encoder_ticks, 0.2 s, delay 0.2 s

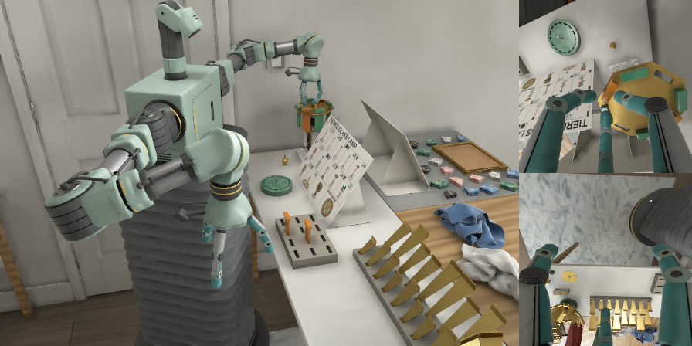R joints 98 85 -79 118 -130 135 74, 336 -450 373, 0 0 -100, 0 100 0, 142, tips 0 -82 147, 71 41 147, -71 41 147. L joints 103 97 -94 84 -131 126 75, 285 652 309, -3 -10 -99, -66 75 -6, 31, tips 0 23 146, 21 -12 146, -20 -11 146. Torso joints 432. Base. Camera 612 -1128 969, -26 83 -49, 96 28 -3
3158,3019,1154,3395,565,3581,2896,142,0,-82,147,71,41,147,-71,41,147,3214,3149,978,3003,554,3478,2899,31,0,23,146,21,-12,146,-20,-11,146,432,0,0,2048

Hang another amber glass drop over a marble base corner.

3158,3018,1155,3395,565,3582,2896,142,0,-82,147,71,41,147,-71,41,147,3203,3122,986,3218,601,3453,3063,31,0,23,146,21,-12,146,-20,-11,146,432,0,0,2048
